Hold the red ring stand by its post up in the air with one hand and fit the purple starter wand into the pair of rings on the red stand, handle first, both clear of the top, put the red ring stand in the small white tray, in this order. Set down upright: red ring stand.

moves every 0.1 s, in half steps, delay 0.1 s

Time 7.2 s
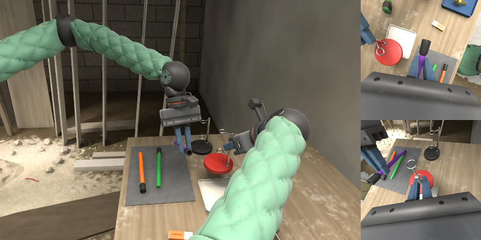C530 R539605391460567562584500554008e481575257 L508606389518589458404508474013e392539482

R510492447 L529416485464492486500e499538513
R507496459 L530416486464492486500e502542511
R503492481 L532416487464492486500e507542507
R502494489 L533416486464490486500e512544503
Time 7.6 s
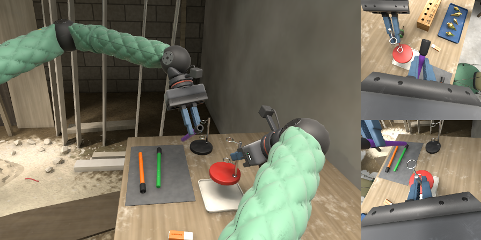C530 R541604380460567562584500554008e481574249 L514588387529573438406509467013e389544486

L536418485464490486500e516546501
L539414484462492485500e524546496
L539418484464492486500e529546492
L543418485464492486500
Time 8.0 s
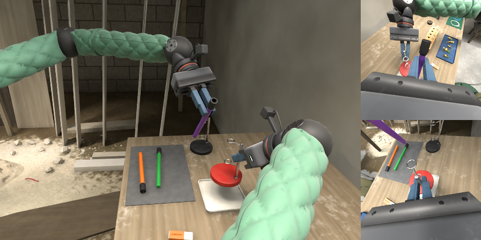C530 R542604379460567562584500554008e481575248 L523569384540548422410508458013e390553488

L545422486464492486500e543578485
R498492496 L545430486464490486500e548596481
L545446486462490485500e551618476
R498492496503502502500 L541462488464492486500
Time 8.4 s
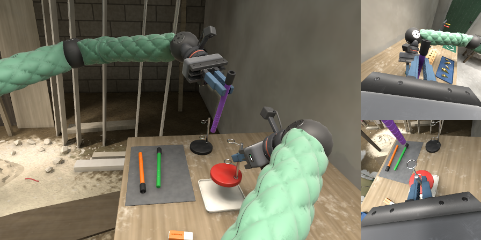C530 R542604379460567562584500554008e481575248 L532555382548526416413504451013e394563486

L527486491470492488500
R498492496502500501500 L512502493476494489500e527612477
L500506496485496493500e523590479
hold
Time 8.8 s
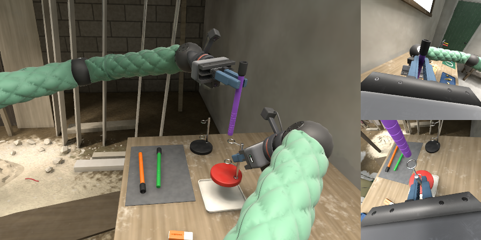C530 R542604379460567563584500554008e481575247 L538552381554502416416500446013e400585483

R498496496
L497498493
L499498494
hold
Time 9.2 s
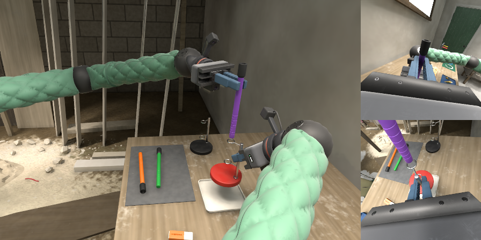C530 R542604379460567563584500554008e481575247 L538552381555501416416500445013e400586483

L499496494
L497496493
hold
hold
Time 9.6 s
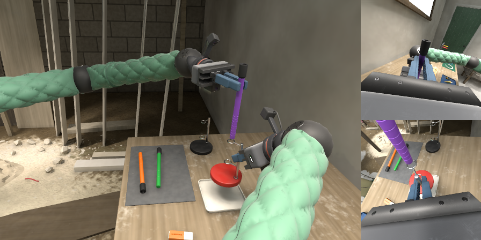C530 R542604379460567563584500554008e481575248 L538553381554501416416500446013e400586483

hold
L498498499
L497502501
L496504502
hold
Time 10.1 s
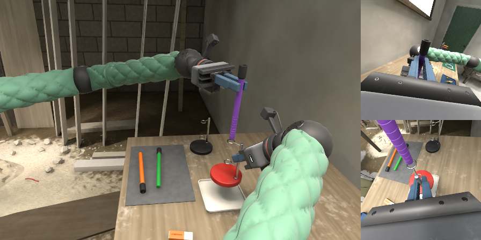C530 R542604379460567563584500554008e481575248 L538553381554501416416500446013e400586483

L497500498
L498502496
L498506496
L497506498
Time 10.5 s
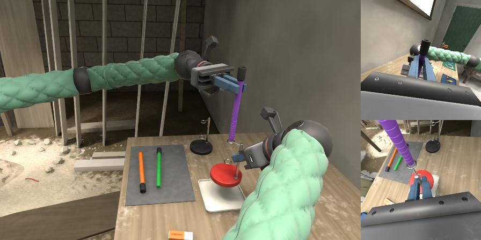C530 R542604379460567563584500554008e481575247 L538555381554501416416500446013e399587483

L497506498
L498506499
L499504497
L498502496
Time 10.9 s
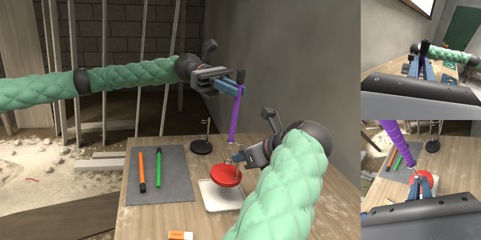C530 R542604379460567563584500554008e481575248 L538557382554501416416500446013e399589483

hold
L498496496
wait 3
L496494500
hold
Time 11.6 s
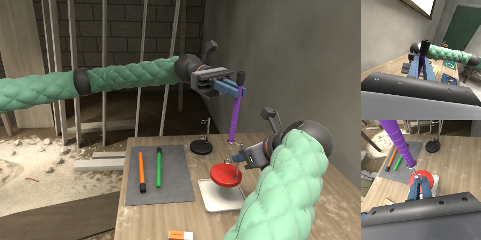C530 R542604379460567563584500554008e481575248 L538557381554501416416500446013e399589483

hold
hold
L498510496
L498524496502500501500
L498536496
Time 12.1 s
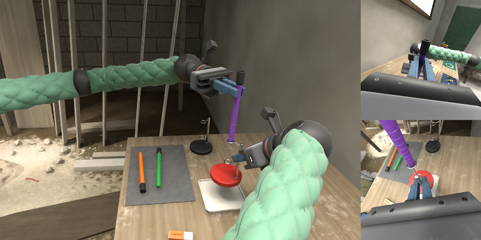C530 R542604379460567563584500554008e481575248 L538558381554501416416500446013e399590483

L498540496
L499542494
L499536494
L498526496
